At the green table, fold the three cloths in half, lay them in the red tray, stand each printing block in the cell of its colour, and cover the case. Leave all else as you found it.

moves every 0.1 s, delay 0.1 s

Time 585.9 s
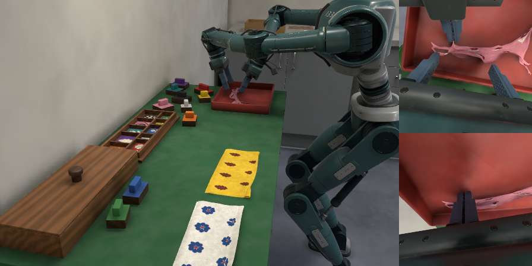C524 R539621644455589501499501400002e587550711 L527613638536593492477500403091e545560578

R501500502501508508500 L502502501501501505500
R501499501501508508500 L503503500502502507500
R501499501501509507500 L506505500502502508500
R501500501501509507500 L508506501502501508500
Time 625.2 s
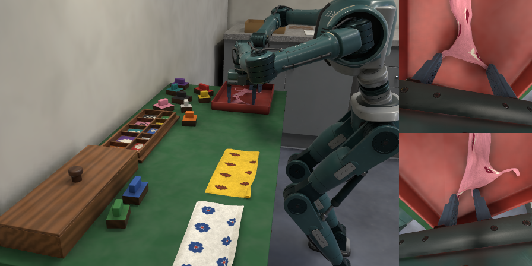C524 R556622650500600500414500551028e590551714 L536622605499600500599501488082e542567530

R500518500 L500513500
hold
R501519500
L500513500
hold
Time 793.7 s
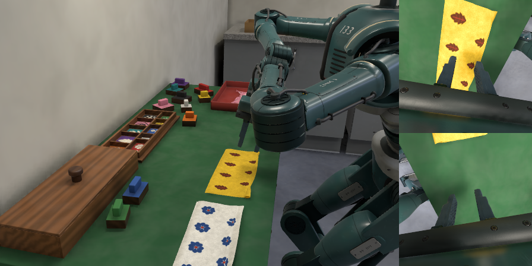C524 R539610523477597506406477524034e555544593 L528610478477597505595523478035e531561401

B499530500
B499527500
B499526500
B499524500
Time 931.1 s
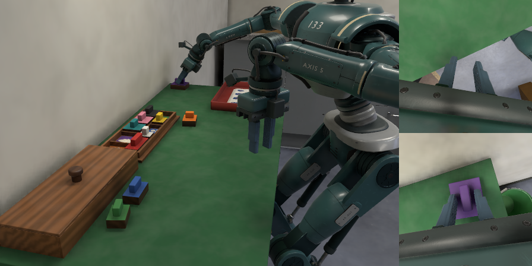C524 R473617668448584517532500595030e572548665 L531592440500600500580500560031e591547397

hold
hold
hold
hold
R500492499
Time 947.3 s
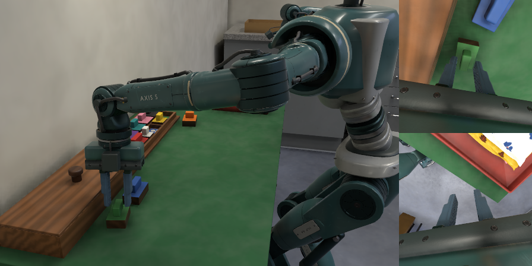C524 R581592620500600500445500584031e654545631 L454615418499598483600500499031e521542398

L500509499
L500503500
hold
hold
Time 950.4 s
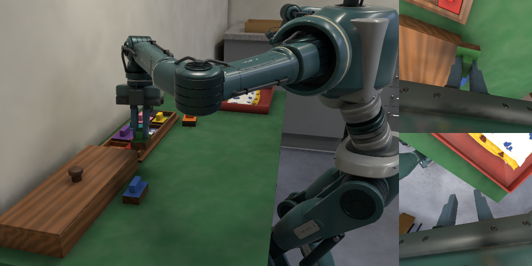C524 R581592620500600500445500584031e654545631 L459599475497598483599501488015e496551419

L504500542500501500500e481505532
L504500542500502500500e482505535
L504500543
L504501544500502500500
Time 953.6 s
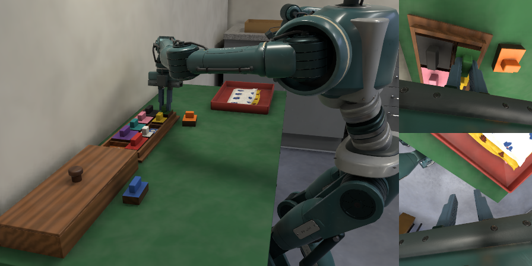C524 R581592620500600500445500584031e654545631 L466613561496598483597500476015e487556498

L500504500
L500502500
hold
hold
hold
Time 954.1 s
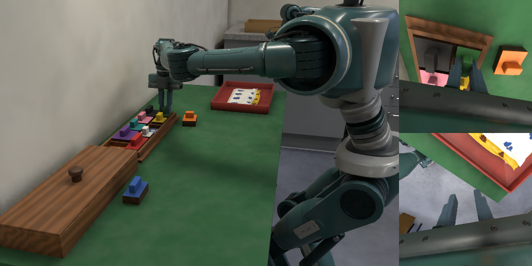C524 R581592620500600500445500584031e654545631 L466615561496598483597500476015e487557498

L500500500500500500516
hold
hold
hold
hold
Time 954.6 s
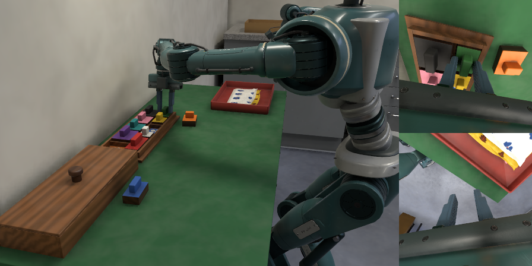C524 R581592620500600500445500584031e654545631 L466615561496599483597500476031e487557498

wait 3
L500491500500500500504
L500483500
L502480500500503500497
L505484499499507500500
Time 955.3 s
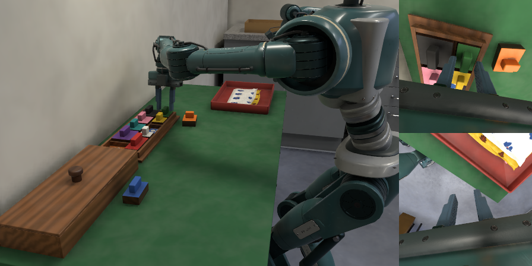C524 R581592620500600500445500584031e654545631 L466611561496599483597500476035e487556498

L510488498499511500500
L515490498499515500500
L515494497499518500500e497495493
L514498498499519501500e497495494
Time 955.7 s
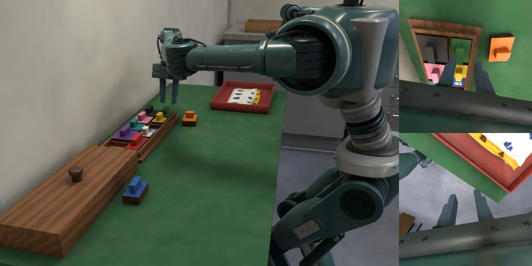C524 R581592620500600500445500584031e654545631 L469606561493598483592500462032e486553496

L511501498499519501500e497496493
Re500502500 L510501498499519501500
L509499498499518500500
L509499498499517500500
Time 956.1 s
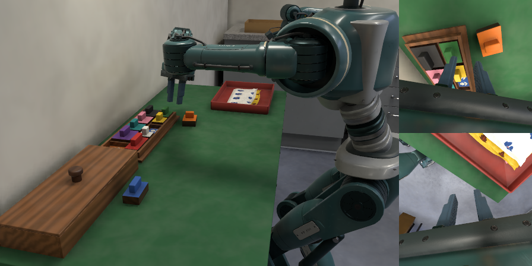C524 R581592620500600500445500584031e654546631 L475605560487598485578501438032e485551493

L507501498499517501500
L506500499500516501500
L507500499500516501500
L508500499499517500500
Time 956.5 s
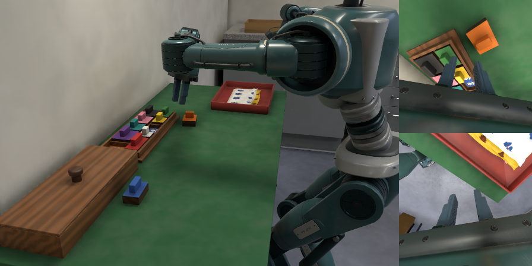C524 R581592620500600500445500584031e654545631 L478605559482598487560501420032e484551491

L508500499499518500500
L508500499499518501500
L508502498500519501500
L509503498500519501500
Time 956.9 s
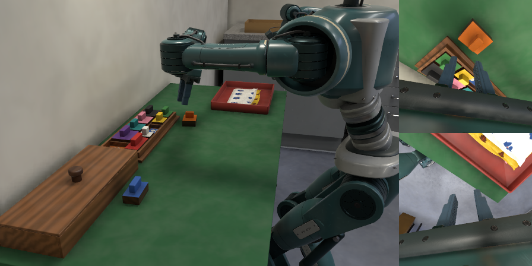C524 R581592620500600500445500584031e654545631 L481605559479597491541500409032e483550490

L508505498500518501500
L507507499500517501500
L507507499500515501500
L506506499500513501500
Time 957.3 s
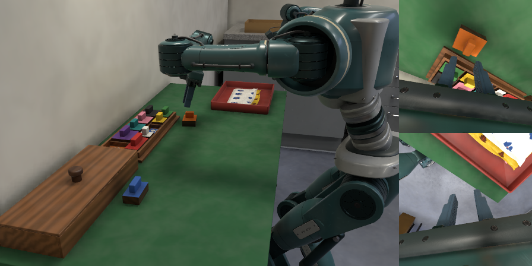C524 R581592620500600500445500584031e654545631 L484607558475597497512500401032e482551487

L505505499500511501500
L504505499500508500500
L502503499500505500500
hold
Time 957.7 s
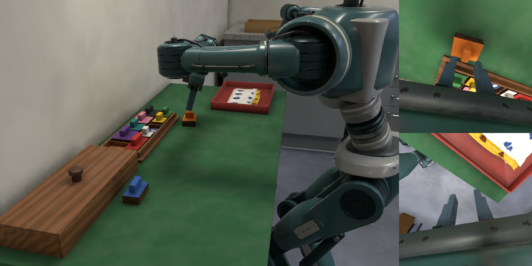C524 R581592620500600500445500584031e654545631 L487609558474597501497500400032e482552485

hold
hold
L500504501
L500509501
L501513500
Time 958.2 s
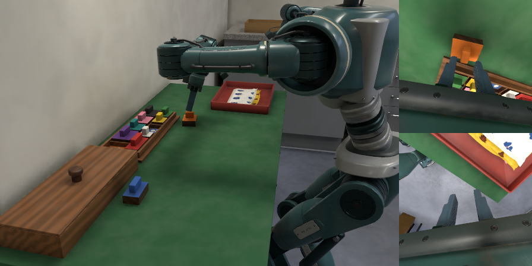C524 R581592620500600500445500584031e654545631 L487610558474596502494500400032e482552485

L501513500
L500513500
L500511500
L500507500
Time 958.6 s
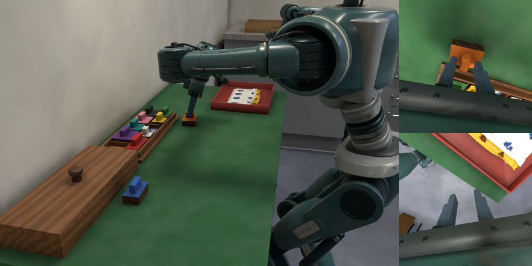C524 R581592620500600500445500584031e654545631 L487616558474597502494500400032e482555485

hold
hold
hold
L500500500500501500468
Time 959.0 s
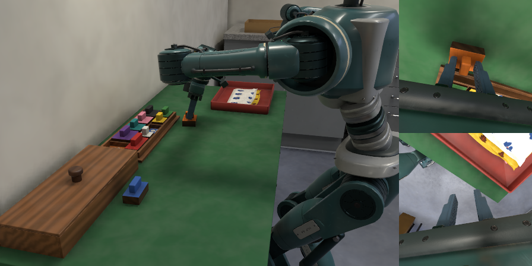C524 R581592620500600500445500584031e654545631 L487617558474596502494500400032e482556485

hold
hold
hold
hold
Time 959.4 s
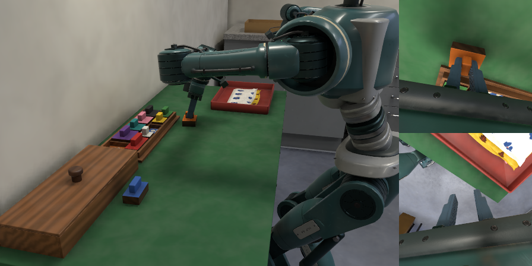C524 R581592620500600500445500584031e654545631 L487617558474596502493500400015e482556485

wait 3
L500491500
L499482500
L498473498500498500500
L496470495500496500500
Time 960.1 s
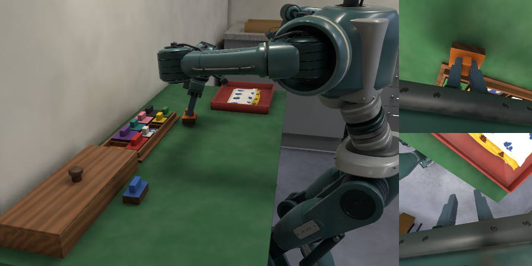C524 R581592620500600500445500584031e654545631 L487614558474597502493500400015e482554485

L492472491500492500500e497482492
L488477487500488500500e497485489
L484484482499485500500
L481490478499482500500
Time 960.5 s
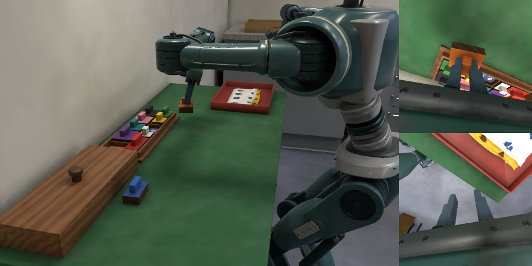C524 R581592620500600500445500584031e654545631 L484603555474597500504501400015e481548482

L478495475500480500500
L477498474500479500500
L477500474500480500500
L477500475500482500500
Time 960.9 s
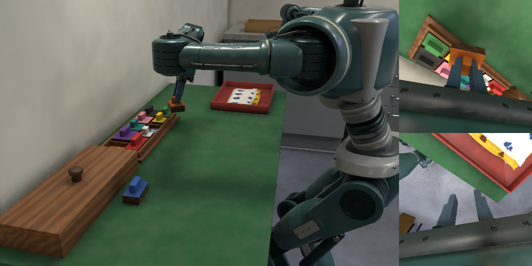C524 R581592620500600500445500584031e654545631 L475600544475597492532500405015e480547474

L478500475499483501500
L479500475499483501500
L479500476500483500500
L477500475500483500500
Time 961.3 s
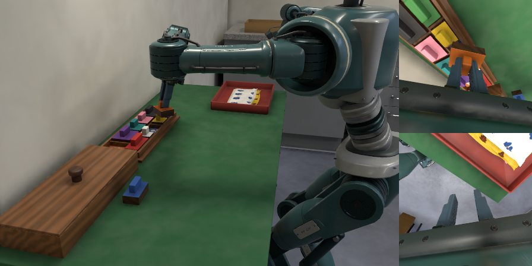C524 R581592620500600500445500584031e654545631 L467600535477596486552500415015e480548467

L476500473500483500500
L476500472500483500500e501497482
L475500471500482500500e501495484
L472499469499480500500
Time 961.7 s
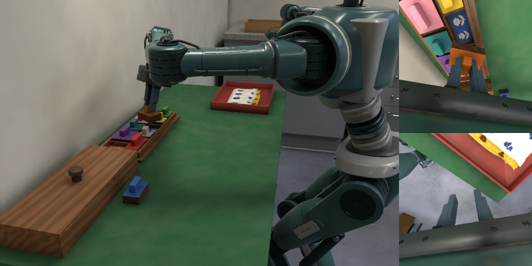C524 R581592620500600500445500584031e654545631 L456600522482597481574500432015e480548459

L472499469500480500500
L473500469500480501500
L473502470500481501500
L475504473500483500500
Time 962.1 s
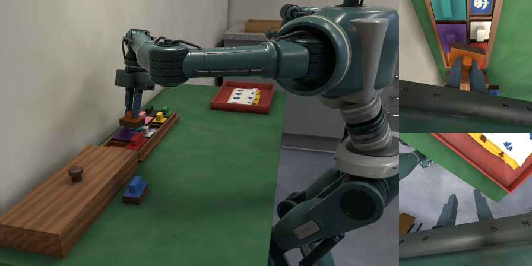C524 R581592620500600500445500584031e654545631 L445600509488597477590500457015e481548453

L481508478500487500500
L487512485499491501500
L492518492
L496520496500499500500
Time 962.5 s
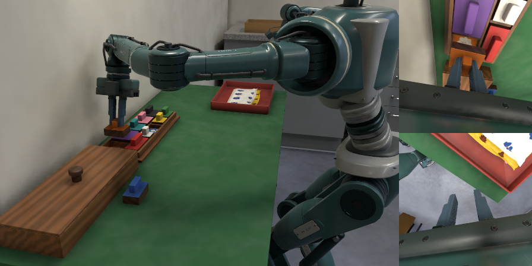C524 R581592620500600500445500584031e654545631 L437603500493596475597500476015e481549451

L499515498
hold
hold
hold
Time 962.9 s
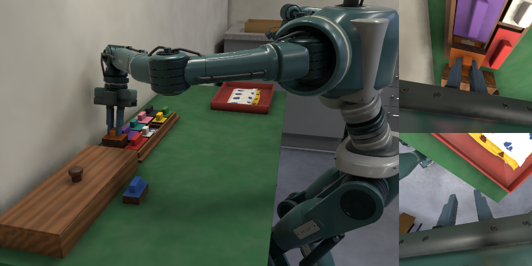C524 R581592620500600500445500584031e654545631 L436609498493596474597500477015e481551450

L500501501
L499503502
L499505502
L500506500
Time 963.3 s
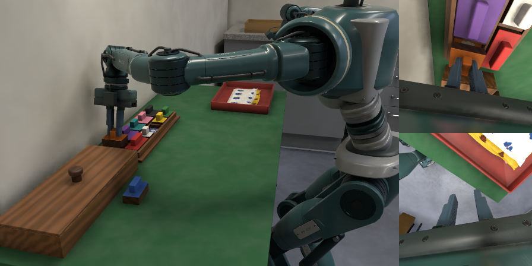C524 R581592620500600500445500584031e654545631 L435610499493596474597500476015e481552451

L500506500
L500506500
L500506500
L500506500
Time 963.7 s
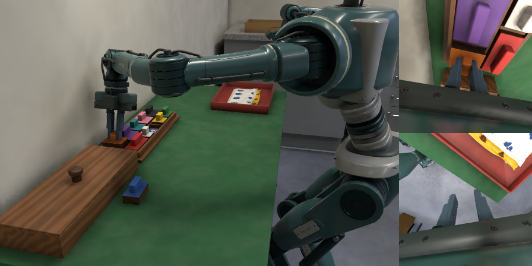C524 R581592620500600500445500584031e654545631 L435612499493596474597500476015e481553451

L500506500
L500505500
hold
hold
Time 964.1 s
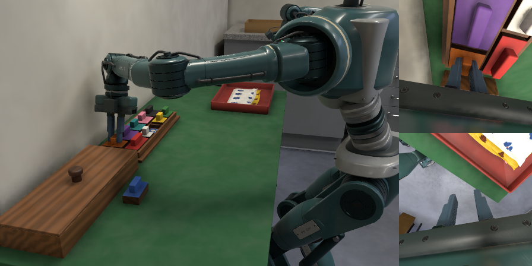C524 R581592620500600500445500584031e654545631 L435615499493596474597500476015e481554451

hold
L500500500500499500516
hold
L500500500500500500500
hold
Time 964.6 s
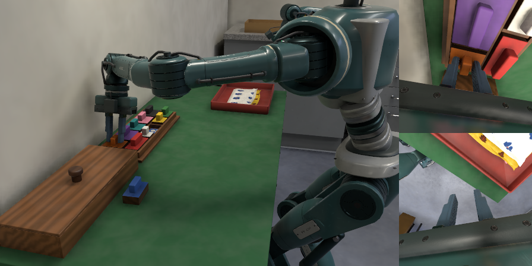C524 R581592620500600500445500584031e654545631 L435615499494596474597501477029e481554451

L500500500
hold
hold
L500490500
L501480499500500500504e500490497
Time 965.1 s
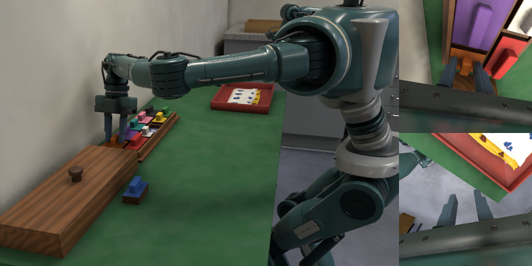C524 R581592620500600500445500584031e654545631 L435615499493596474597500477031e481554451

L506473493e502486488
L513473485
L518479475500499499497
L520487466
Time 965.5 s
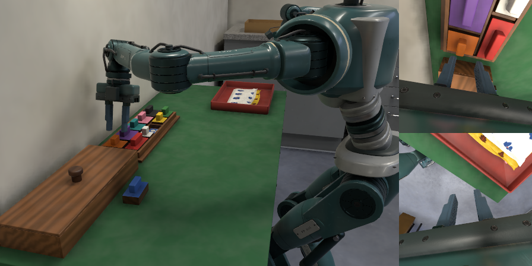C524 R581592620500600500445500584031e654544631 L438605496493596475597501477035e482549447

L519493459
L517496457500499500500
L516498457
L516499459500499499500
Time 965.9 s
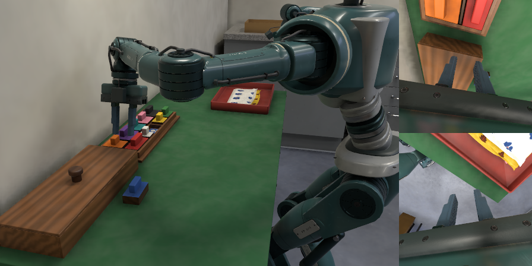C524 R581592620500600500445500584031e654544631 L447601478494597475598501478032e489548430

L516500459500499499500
L517502458
L518504455500499500500
L518506455
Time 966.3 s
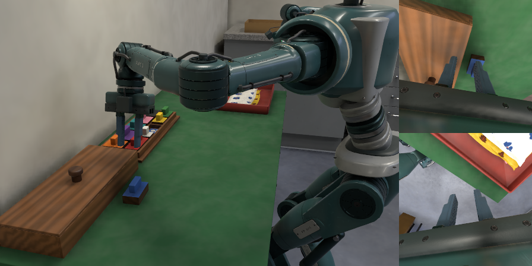C524 R581592620500600500445500584031e654544631 L454601460494597475598500479032e499547415

L513509460500499500500
L508512468
L504516476e515501489
L502518484500499499500e508502494
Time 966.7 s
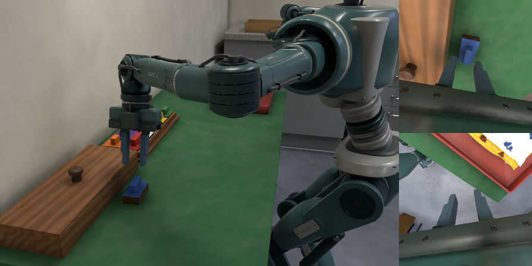C524 R581592620500600500445500584031e654544631 L459605445494597475598501480032e512546404

L501512491e503502497
L500504497
hold
hold
L500505500
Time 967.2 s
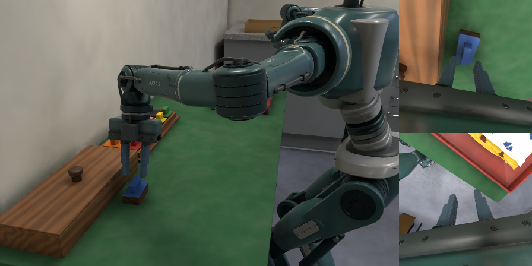C524 R581592620500600500445500584031e654545631 L460610441495597475598500481032e514547402

L500510500
L500512500
L500513500
L500513499
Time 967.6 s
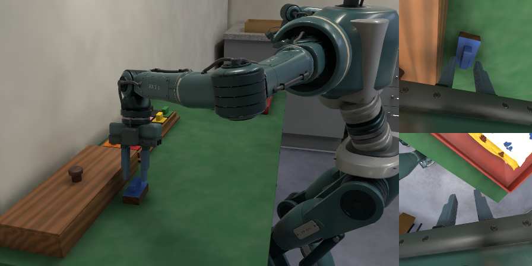C524 R581592620500600500445500584031e654545631 L460613441495597475598500481032e514547402

L500511499
L500507500
hold
hold
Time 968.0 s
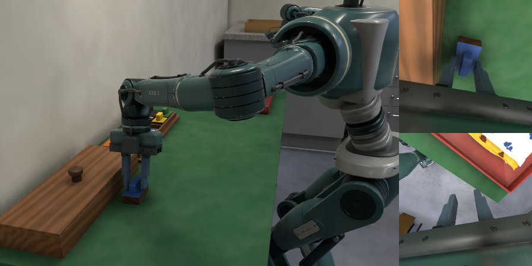C524 R581592620500600500445500584031e654545631 L460617441495597475598500481032e513547403

hold
L500499500500500500468
hold
hold
hold
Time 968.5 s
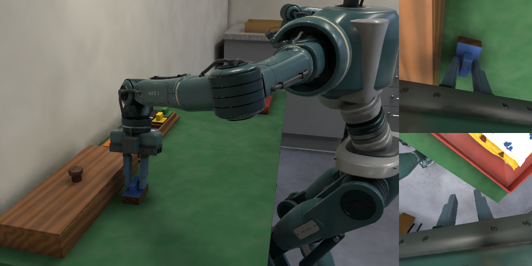C524 R581592620500600500445500584031e654545631 L460617441495597475598500481020e513547403

hold
hold
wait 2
L500491500
L500482500
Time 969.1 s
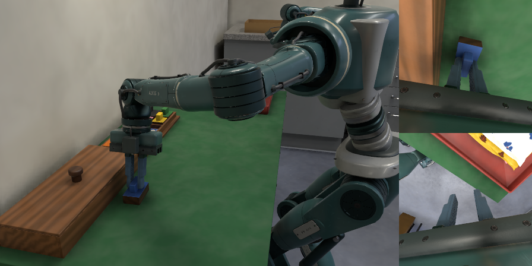C524 R581592620500600500445500584031e654545631 L460617441495597475598500481015e513547403

L500473502
L499469505
L499469514
L500473524500501500500
